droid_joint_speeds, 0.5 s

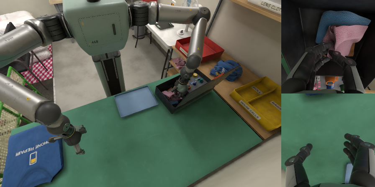R joints 101 43 -118 97 -69 5 -37, 539 -273 129, -1 0 -100, -100 0 1, 88, tips 0 -54 145, 23 51 147, 0 52 147, -23 52 147. L joints 93 70 -120 111 -65 -8 138, 416 399 60, -1 0 -100, -99 -16 1, 0, tips 0 10 145, 23 4 145, 0 -7 148, -23 1 145. Torso joints 767. Base. Camera 828 -50 820, -55 21 -81, 36 93 0

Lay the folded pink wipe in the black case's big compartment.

[0.00, 0.00, 0.00, 0.00, 0.00, 0.00, 0.00, 0.30, 0.000, 0.000, 0.000, 0.000, 0.000, 0.000, 0.000, 0.000, 0.000, 0.000, 0.000, 0.000, 0.00, 0.01, 0.00, -0.01, 0.00, 0.01, -0.02, 1.00, 0.000, 0.002, 0.001, 0.000, -0.003, 0.001, 0.000, -0.003, 0.001, 0.000, 0.000, 0.000, 0.000, 0.000, 0.000, 0.000]
